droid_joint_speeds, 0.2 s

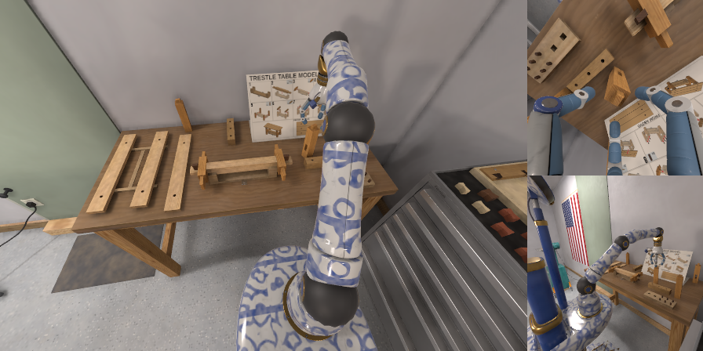R joints 16 43 2 46 -2 91 -34, 619 -154 197, 0 0 -100, 94 34 0, 66, tips 0 -41 147, 35 21 147, -36 20 147. Torso joints 474. Base. Camera 16 140 643, 63 -9 -77, -14 -99 0

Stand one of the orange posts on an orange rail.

[0.01, -0.05, 0.00, 0.44, 0.00, -0.39, 0.00, 0.54, 0.000, 0.000, 0.000, 0.000, 0.000, 0.000, 0.000, 0.000, 0.000, 0.000, 0.000, 0.000, 0.00]
